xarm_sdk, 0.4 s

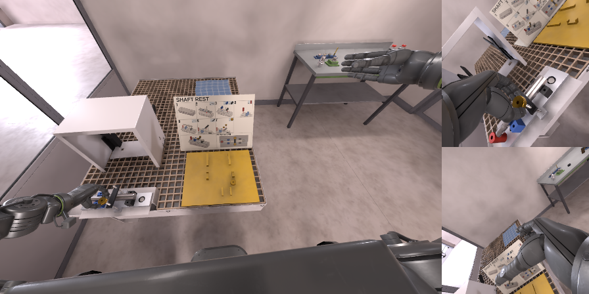R 457 -345 1455, 48 85 -21, 82 -52 -24, 81, tips 13 -10 103, 18 89 104, 3 90 105, -11 90 102, -24 88 86. L 349 407 1055, 0 0 -100, -96 27 0, 20, tips 12 -21 105, 20 -54 105, 5 -54 105, -8 -36 47, -18 -35 43. Base. Camera 127 -8 1599, 61 -6 -79, -10 -99 0
right.set_servo_cartesian([456.7, -344.6, 1454.5, -131.6, -71.6, 10.5])
right.set_gripper_position(850)
right.move_thumb(12.5, -10.4, 103.3)
right.move_index(17.8, 89.0, 104.3)
right.move_middle(3.3, 89.6, 105.3)
right.move_ring(-10.6, 89.9, 102.2)
right.move_little(-23.7, 87.8, 85.8)
left.set_servo_cartesian([348.7, 406.8, 1054.8, -179.8, 0.2, -105.9])
left.set_gripper_position(212)
left.move_thumb(12.1, -21.2, 104.5)
left.move_index(20.2, -53.7, 104.7)
left.move_middle(5.0, -54.2, 104.9)
left.move_ring(-8.4, -36.4, 46.6)
left.move_little(-18.5, -35.4, 42.8)
base.move(0.0, 0.0, 0.0)

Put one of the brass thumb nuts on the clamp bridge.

right.set_servo_cartesian([457.0, -344.6, 1454.5, -131.6, -71.6, 10.5])
left.set_servo_cartesian([348.6, 404.6, 1049.6, -180.6, 0.0, -105.9])
left.set_gripper_position(48)
left.move_thumb(12.3, -35.1, 101.1)
left.move_index(19.8, -49.0, 103.1)
left.move_middle(4.7, -45.6, 101.3)
left.move_ring(-8.5, -36.6, 46.3)
left.move_little(-18.2, -35.4, 42.9)
